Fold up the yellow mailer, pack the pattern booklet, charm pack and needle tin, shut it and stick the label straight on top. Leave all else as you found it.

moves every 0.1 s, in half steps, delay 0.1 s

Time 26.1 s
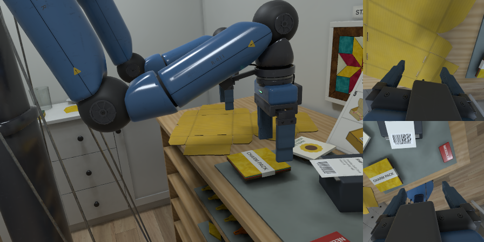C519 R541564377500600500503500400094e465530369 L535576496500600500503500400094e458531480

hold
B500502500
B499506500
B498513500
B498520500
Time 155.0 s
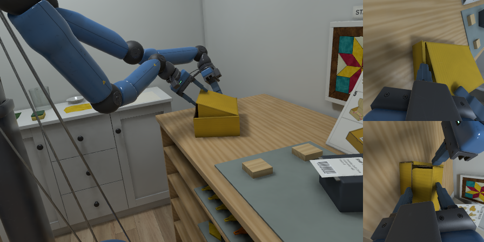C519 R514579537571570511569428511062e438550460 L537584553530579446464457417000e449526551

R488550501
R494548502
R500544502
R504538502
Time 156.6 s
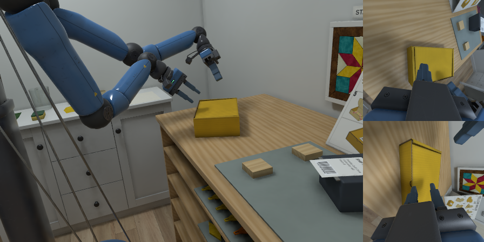C519 R510571519573568510567427510034e432558447 L537562552529580448466458416000e448527550

R524468410 L502500502500500500500
R521478406500504496500
R521490404500504496500 L498500498
R521498402500504496500
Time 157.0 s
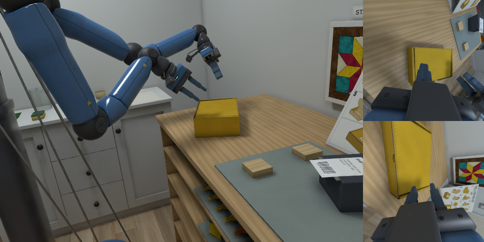C519 R515566502574566510566425508034e430561438 L538562552529580448466458416000e449527550

R521504402500504496500
R520508410500502496500
R512506447
R503500484500502498500
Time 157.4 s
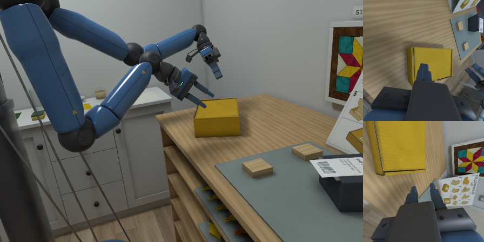C519 R519567481576565509564424507034e424564425 L537562552529580448466458416000e448527550

hold
hold
hold
hold
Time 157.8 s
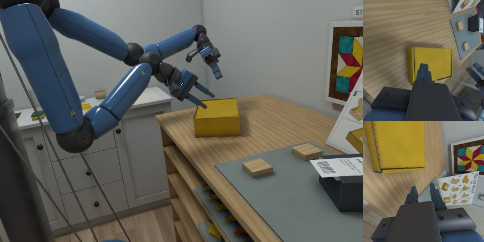C519 R519567481576564508564423507034e424564425 L537562552529580448466458416000e448527550

R500500498
R496498496 L500500498
hold
hold
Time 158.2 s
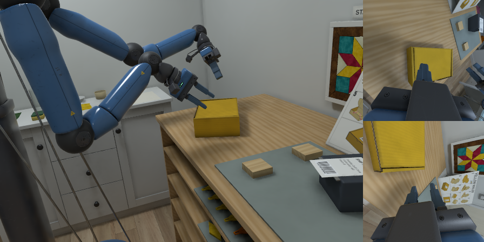C519 R519567481576564508564423507034e423564425 L538562552529580448466458416000e448527550

L500498500
hold
hold
B503504500
B509513500
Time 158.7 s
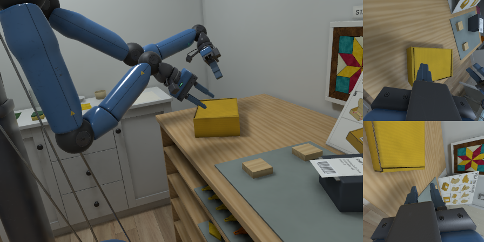C519 R519567481576564508564423506034e424564425 L538562552529580448466458416000e449527551

B516525499
B522534499
B527541500
B529544500
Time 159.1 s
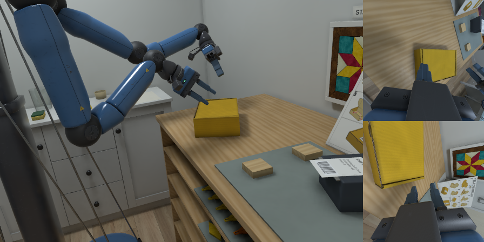C519 R523566497576564508564423506034e428564441 L542562568529580448466458416000e453527567

B528544499
B526540499
B522534499
B516525499
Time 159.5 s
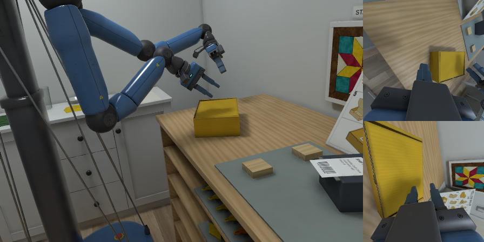C519 R529567518576564508564423507034e433564462 L548562589529580447466457416000e459527587

B509515500
hold
hold
hold
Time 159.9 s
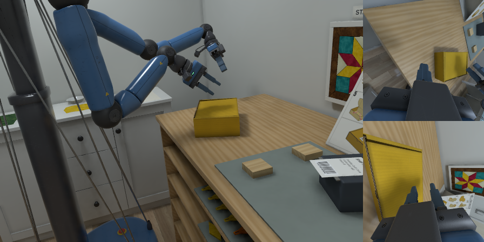C519 R530567522576564508564423506034e434564466 L549562594529580447466457416000e460527591

hold
hold
hold
hold
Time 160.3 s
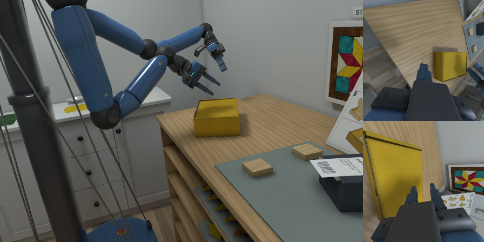C519 R530567522576564508564423506034e434564466 L549562593529580448466458416000e460527591

hold
hold
hold
R509504457500502498500
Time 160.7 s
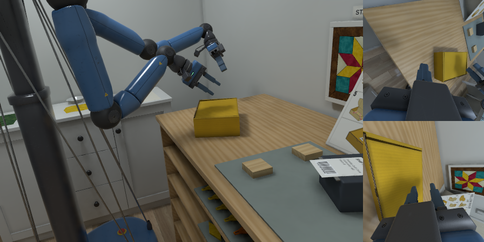C519 R530567522576564508564423506034e434564466 L549562593529580448466458416000e460527591

R520510416
R521512398502502496500
R521510398502502496500
R521508398502504496500
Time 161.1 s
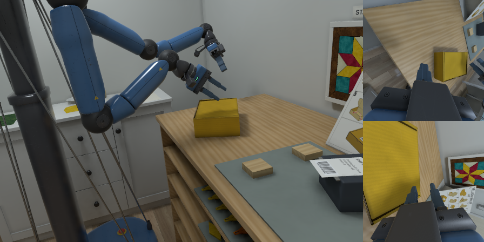C519 R534569502578562507562422505034e426564459 L549562593529580448466458416000e460527591

R521508400502504496500
R521510402500502496500
R521510402500502496500
R521512400500504496500
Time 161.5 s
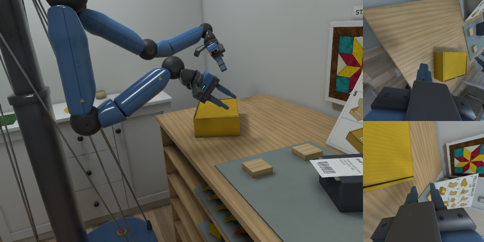C519 R539571479580560507560420503034e420564457 L549562593529580448466458416000e460527591

R521512400500504494500
R521510400502504496500
R521510400502504496500
R523510402500504496500
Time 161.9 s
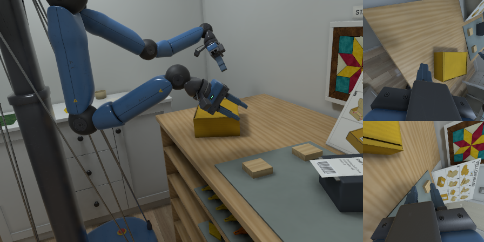C519 R544574457582557506557418501034e420564459 L549562593529580448466458416000e460527591

R523510402500504496500
R521510402500504496500
R521510400
R521510400500502496500
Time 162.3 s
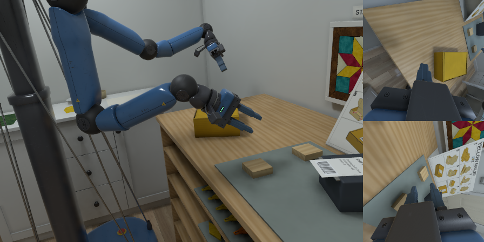C519 R549576435583555504555417499034e427564459 L549562593529580448466458416000e460527591

R521510400502504496500
R521510402502504496500
R521510402500504496500
R521510400500504496500
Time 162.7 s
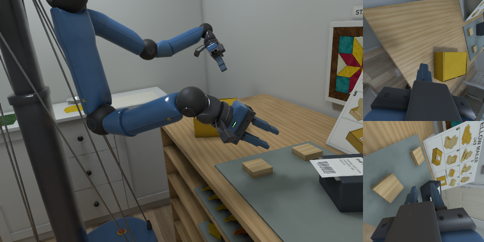C519 R554578413585552503552415497034e437564452 L549562593529580448466458416000e460527591

R521510400
R521510400500504498500
R520510408502504496500
R510506445
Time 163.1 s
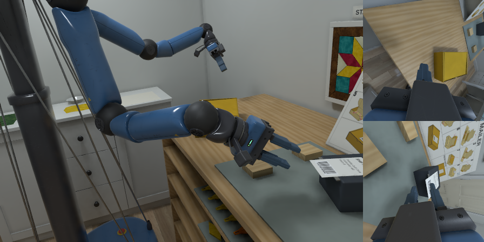C519 R558581391587550502550413495034e447560442 L549562593529580448466458416000e460527591

R503500482
hold
hold
hold
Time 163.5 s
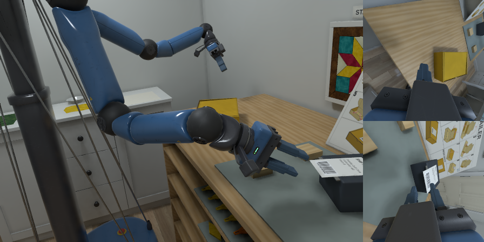C519 R559581389587550501550413495034e448560440 L549562593529580448466458416000e460527591

hold
R500500502
R500500504
hold
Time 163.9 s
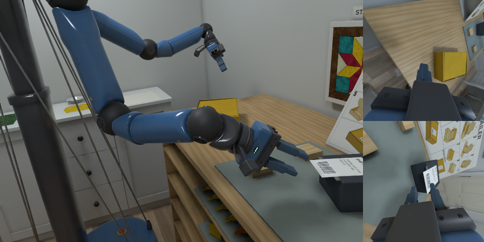C519 R559581389587550501550413495034e448560441 L549562593529580448466458416000e460527591

hold
hold
hold
R518508499500500500492
R538516497
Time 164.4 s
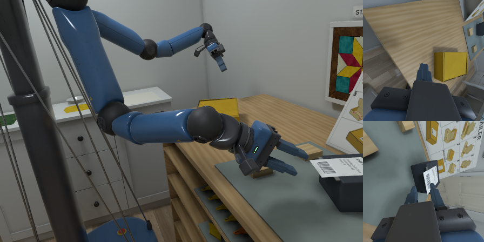C519 R559581390587550501550413495034e448560441 L549562593529580448466458416000e460527591

R542514495
R536508495
R528504498
R522500498
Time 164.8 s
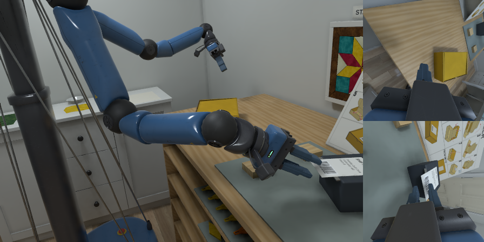C519 R568584389587550501550413495026e455557437 L549562593529580448466458416000e460527591

R514498499
hold
hold
R498498500500500500474
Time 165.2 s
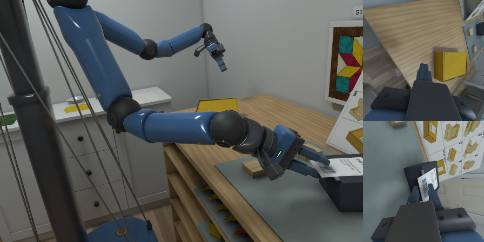C519 R571584388587550501550413495026e456556436 L549562593529580448466458416000e460527591

hold
hold
hold
hold
R500504500
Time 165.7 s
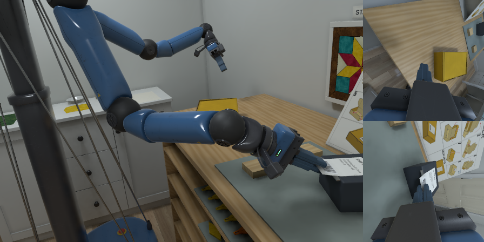C519 R571582388588548501548412496001e456556436 L548562593529580448466458416000e460527591

hold
R496514500
R494506500
R482494501
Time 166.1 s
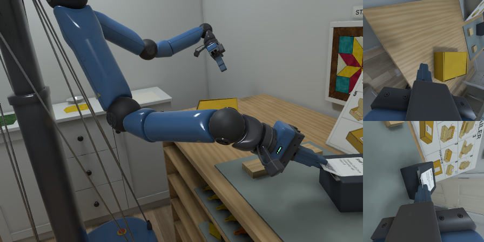C519 R571581388588547501547412496000e456556436 L549562593529580448466458416000e460527591

R470482504
R462466505
R466458504
R470454502
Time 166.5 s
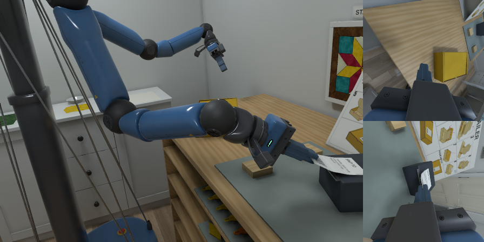C519 R564575389587549501549413495000e452558438 L549562593529580448465458416000e460527591

R476452502
R488470501
hold
hold
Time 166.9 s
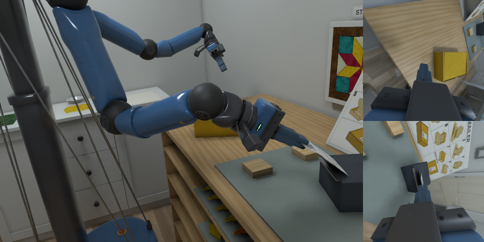C519 R561569389587550501550413495000e451559439 L549562593529580448466458416000e460527591

hold
R493460515
R486430533
R478450562
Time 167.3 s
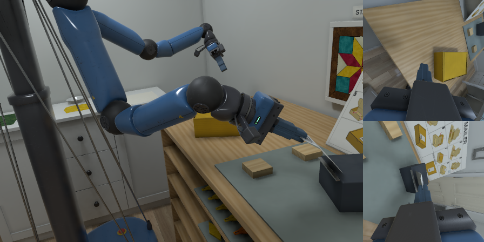C519 R560563391587549501549413495000e450559439 L549562593529580448466458416000e460527591

R474484588500502500500
R473500600
R471502602
R471502600500500500500
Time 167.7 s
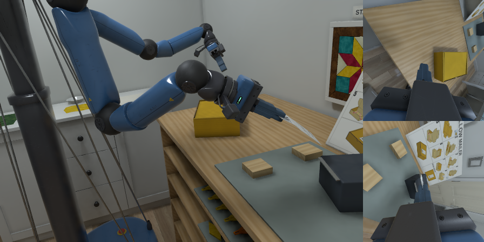C519 R553559414587550500550413495000e440563451 L549562593529580448466458416000e460527591

R471504600500502500500
R473504600
R471502600
R471502600
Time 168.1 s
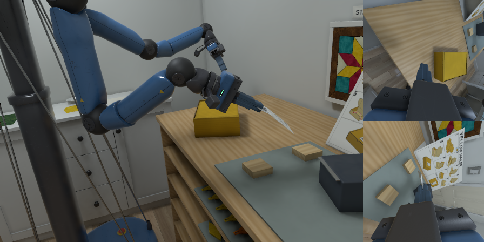C519 R547560436587550499550413494000e427564459 L549562593529580448466458416000e460527591

R471502600500500500500
R473502600502502500500
R473502600
R471502600
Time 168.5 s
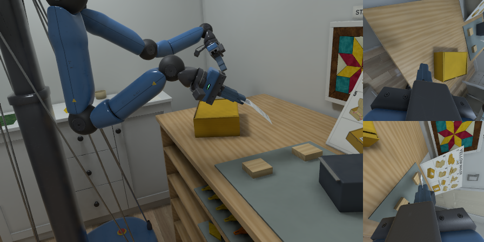C519 R541560459587550498549413493000e417564459 L549562593529580448466458416000e460527591

R471504600500500500500
R471504600
R473502600500502500500
R473504600
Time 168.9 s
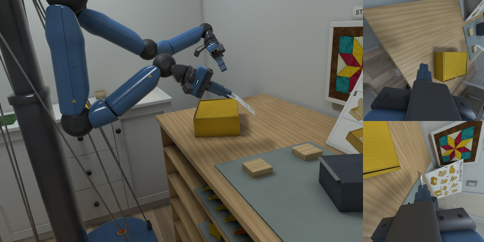C519 R534561481587549496549413493000e416564454 L549562593529580448466458416000e460527591

R473504600502500500500
R471504600
R473504600500500500500
R473504600500502502500
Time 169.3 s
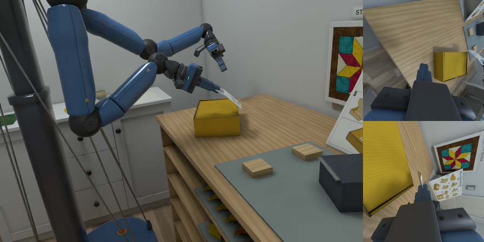C519 R529562501587549496549413492000e421564454 L549562593529580448466458416000e460527591

R475502594
R484502559
hold
hold
